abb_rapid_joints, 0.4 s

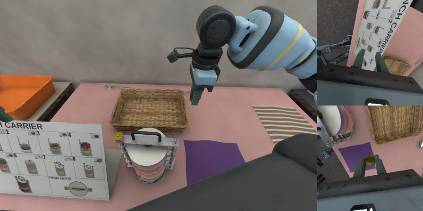R joints 115 52 -77 117 100 -104 -2, 420 -236 1086, 0 0 -100, 93 -36 0, 27. L joints 148 54 -111 109 -67 92 -52, 439 279 1131, 0 0 -100, 97 -24 0, 32. Torso joints 454. Base. Head -18 46. Camera 162 -25 1370, 66 -22 -72, -31 -95 0
T_ROB_R: MoveAbsJ [115.3,52.0,-76.6,117.0,100.2,-103.7,-2.2], vmax, fine, tool0;
T_ROB_R: g_MoveTo 27.0;
T_ROB_L: MoveAbsJ [147.9,53.7,-111.1,109.1,-66.7,92.4,-52.3], vmax, fine, tool0;
T_ROB_L: g_MoveTo 32.3;
Set_torso [453.8];
Set_base [0.0,0.0,0.0];
Set_head [-18.1,45.8];

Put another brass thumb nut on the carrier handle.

T_ROB_R: MoveAbsJ [119.7,45.8,-75.7,124.6,107.4,-103.1,13.4], vmax, fine, tool0;
T_ROB_R: g_MoveTo 22.3;
T_ROB_L: MoveAbsJ [148.0,53.7,-111.0,109.1,-66.6,92.5,-52.3], vmax, fine, tool0;
Set_base [0.1,-0.1,0.0];
